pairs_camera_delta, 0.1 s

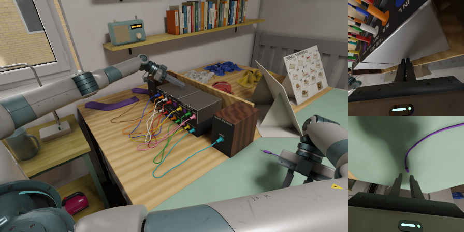R 319 276 538, -41 91 -1, 73 32 -60, 26. L 47 -175 1071, 86 44 24, 4 -54 84, 3. Base. Camera 595, -7 -85 -53

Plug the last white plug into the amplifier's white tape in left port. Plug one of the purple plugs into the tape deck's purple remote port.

R: position x=+2 y=+2 z=+0 rotation rx=-0.4 ry=-0.7 rz=-0.8 | L: position x=+0 y=+16 z=+10 rotation rx=-0.2 ry=-1.1 rz=+1.8 grip=+3 | base forward=+0 left=+0 turn_left=+0.0
